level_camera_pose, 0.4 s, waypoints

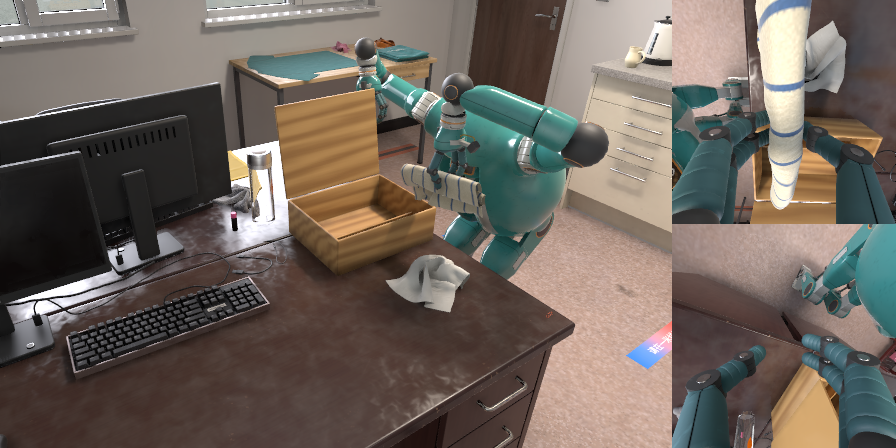R 129 592 1731, 11 98 -18, 87 -18 -46, 39, tips 0 -29 145, 12 28 146, -12 28 147. L 280 562 1168, -1 100 0, -83 -1 -56, 23, tips 0 22 145, 12 -19 147, -12 -16 147. Base. Camera 810, 0 51 86, 100 -1 0
R532648683511598482587482454039t500500500i500500500m500500500 L570640542499600500417499444023t500500500i500500500m500500500 B500500500

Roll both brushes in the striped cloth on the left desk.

R532648683512598482587481454039m500500499 L570640542499600500417499444008t500479492i500517494m500516494 B500524500
